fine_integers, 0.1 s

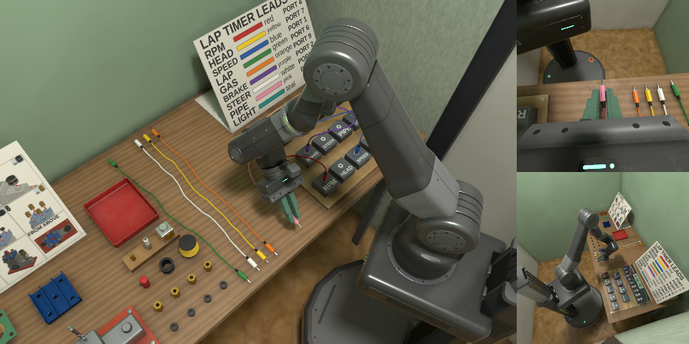R 380 53 74, -57 33 -75, 38 92 11, 11. Base. Camera 235 557 1042, 24 -50 -83, -89 -45 1
38027,5296,7391,-4326,-24092,-3135,1122,0,0,0

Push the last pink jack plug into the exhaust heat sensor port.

37741,4550,13018,-3720,-25886,-5618,0,5,18,4
